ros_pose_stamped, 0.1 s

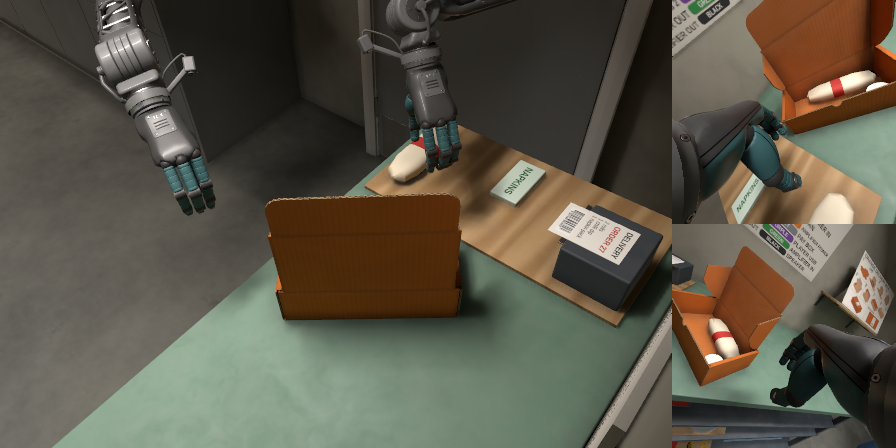R 585 -145 1008, 21 15 -97, 79 56 26, 40, tips 15 19 124, 21 74 125, 4 74 125, -12 74 121. L 412 187 958, 0 -1 -100, -92 -40 0, 67, tips 15 -6 124, 21 -88 125, 4 -87 125, -13 -88 121. Base. Camera 1167 187 1608, -66 -15 -74, -13 99 -8
right_pose: {position: {x: 0.5846, y: -0.1452, z: 1.0081}, orientation: {x: 0.454, y: 0.881, z: 0.117, w: 0.058}}
right_gripper: {position: 0.0395}
right_thumb: {thumb_x: 0.0152, thumb_y: 0.0194, thumb_z: 0.1240}
right_index: {index_x: 0.0210, index_y: 0.0742, index_z: 0.1250}
right_middle: {middle_x: 0.0041, middle_y: 0.0736, middle_z: 0.1253}
right_ring: {ring_x: -0.0124, ring_y: 0.0744, ring_z: 0.1213}
left_pose: {position: {x: 0.4121, y: 0.1873, z: 0.9577}, orientation: {x: 0.838, y: -0.546, z: 0.004, w: 0.003}}
left_gripper: {position: 0.0667}
left_thumb: {thumb_x: 0.0147, thumb_y: -0.0058, thumb_z: 0.1241}
left_index: {index_x: 0.0207, index_y: -0.0879, index_z: 0.1252}
left_middle: {middle_x: 0.0039, middle_y: -0.0872, middle_z: 0.1250}
left_ring: {ring_x: -0.0126, ring_y: -0.0880, ring_z: 0.1213}
base: {forward: 0.0000, left: 0.0000, turn_left: 0.000}

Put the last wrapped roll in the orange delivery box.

right_pose: {position: {x: 0.5844, y: -0.1454, z: 1.0082}, orientation: {x: 0.454, y: 0.881, z: 0.117, w: 0.059}}
right_gripper: {position: 0.0397}
right_thumb: {thumb_x: 0.0151, thumb_y: 0.0197, thumb_z: 0.1240}
right_index: {index_x: 0.0215, index_y: 0.0742, index_z: 0.1258}
right_middle: {middle_x: 0.0041, middle_y: 0.0738, middle_z: 0.1253}
right_ring: {ring_x: -0.0124, ring_y: 0.0751, ring_z: 0.1214}
left_pose: {position: {x: 0.3609, y: 0.1924, z: 0.9567}, orientation: {x: 0.878, y: -0.479, z: -0.003, w: 0.014}}
left_gripper: {position: 0.0670}
left_thumb: {thumb_x: 0.0146, thumb_y: -0.0054, thumb_z: 0.1243}
left_index: {index_x: 0.0206, index_y: -0.0880, index_z: 0.1252}
left_middle: {middle_x: 0.0039, middle_y: -0.0873, middle_z: 0.1250}
left_ring: {ring_x: -0.0126, ring_y: -0.0886, ring_z: 0.1213}
base: {forward: 0.0001, left: 0.0001, turn_left: 0.000}
